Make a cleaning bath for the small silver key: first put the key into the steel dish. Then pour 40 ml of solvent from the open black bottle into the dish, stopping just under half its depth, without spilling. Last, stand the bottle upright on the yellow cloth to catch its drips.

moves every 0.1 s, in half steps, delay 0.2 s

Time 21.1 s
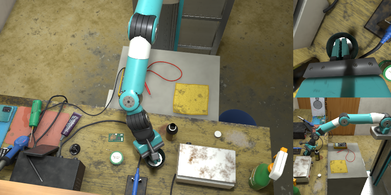C563 R502765319532581451416500446004e491683408

R500500500500500500510
R500500500500500500509
hold
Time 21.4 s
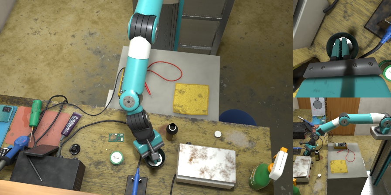C563 R502765319532581451416500446004e491683408

hold
R499492502
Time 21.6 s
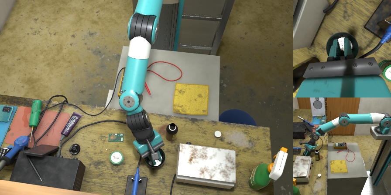C563 R502765319532581451416500446013e491683408

R499480504
R495462509
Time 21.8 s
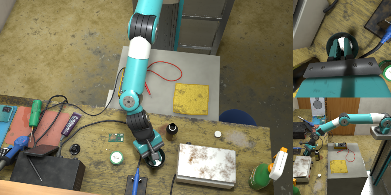C563 R502765319532581451416500446013e491683408

R490446516
R480444531497500497500
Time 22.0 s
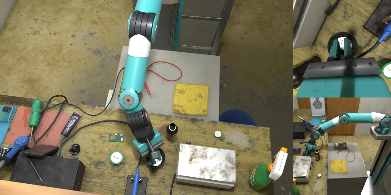C563 R501762320532581451416500446013e491681408

R467460554493500495500
R460478573489500494507
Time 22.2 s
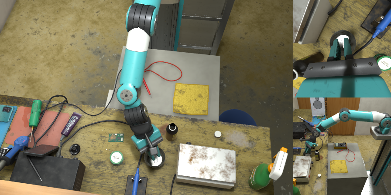C563 R500756322532581450416500446013e490673409

R470492583486500491500
R493500583485500488524
